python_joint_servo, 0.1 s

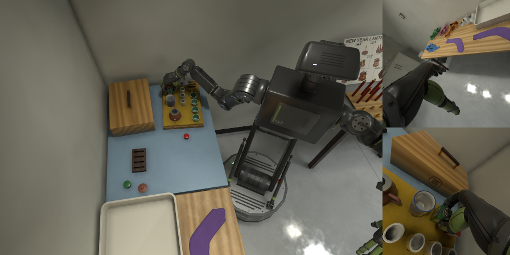R joints -22 15 109 95 41 -81 -37, -81 -690 86, -2 -9 -100, 47 -88 7, 35, tips 14 20 124, 24 70 126, 6 70 125, -10 43 56, -22 42 50. L joints 47 69 -16 117 78 -91 17, 434 337 344, 0 1 -100, -96 29 1, 96, tips 15 12 123, 21 -106 124, 4 -106 125, -13 -107 122, -28 -104 102. Torso joints 461. Base. Camera 800 -146 1236, -50 -22 -84, -41 91 0
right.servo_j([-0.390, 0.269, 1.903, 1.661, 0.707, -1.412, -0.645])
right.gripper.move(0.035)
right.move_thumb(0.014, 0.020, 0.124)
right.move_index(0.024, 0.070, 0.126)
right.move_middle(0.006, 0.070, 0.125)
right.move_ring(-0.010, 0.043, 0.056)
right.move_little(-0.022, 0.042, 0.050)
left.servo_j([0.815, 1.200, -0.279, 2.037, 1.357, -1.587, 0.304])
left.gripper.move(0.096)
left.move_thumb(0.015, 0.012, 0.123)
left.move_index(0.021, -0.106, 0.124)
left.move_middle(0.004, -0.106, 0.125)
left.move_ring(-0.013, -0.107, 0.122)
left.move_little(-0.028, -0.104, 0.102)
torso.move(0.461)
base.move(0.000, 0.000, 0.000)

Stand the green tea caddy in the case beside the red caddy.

right.servo_j([-0.408, 0.307, 1.899, 1.599, 0.711, -1.441, -0.629])
right.gripper.move(0.020)
right.move_thumb(0.015, 0.039, 0.120)
right.move_index(0.023, 0.060, 0.124)
right.move_middle(0.006, 0.062, 0.122)
right.move_ring(-0.011, 0.042, 0.056)
